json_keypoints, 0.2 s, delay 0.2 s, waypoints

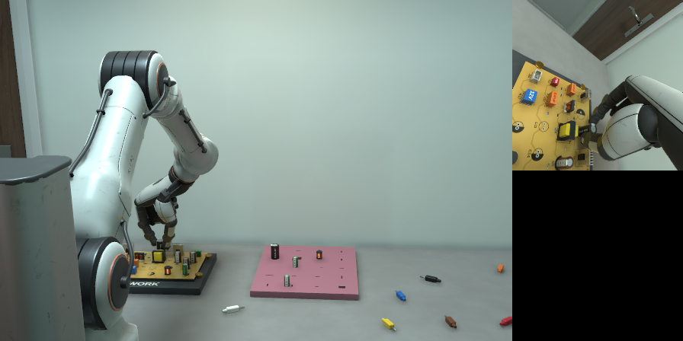R 788 106 73, 25 -3 -97, 39 92 7, 3, tips 31 49 177, 31 88 180, 8 57 91, -14 53 83, -30 54 77. Base. Camera -658 -344 593, 96 14 -23, 13 -99 -3
{"arm": {"points": [757.9, 109.5, 189.6, 783.4, 95.1, 72.7, 792.3, 115.9, 74.3], "thumb": [31.3, 48.8, 177.3], "index": [30.6, 88.2, 179.7], "middle": [7.5, 57.5, 91.0], "ring": [-13.7, 53.5, 83.4], "little": [-30.2, 53.5, 77.3]}, "base": [0.0, 0.0, 0.000]}

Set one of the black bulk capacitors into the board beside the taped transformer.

{"arm": {"points": [759.6, 109.7, 188.8, 783.2, 96.0, 71.5, 791.5, 114.2, 72.7], "thumb": [31.7, 52.4, 176.3], "index": [30.3, 84.2, 178.7], "middle": [7.6, 57.5, 91.0], "ring": [-14.4, 52.7, 84.5], "little": [-29.2, 53.2, 77.6]}, "base": [0.1, 0.0, 0.000]}
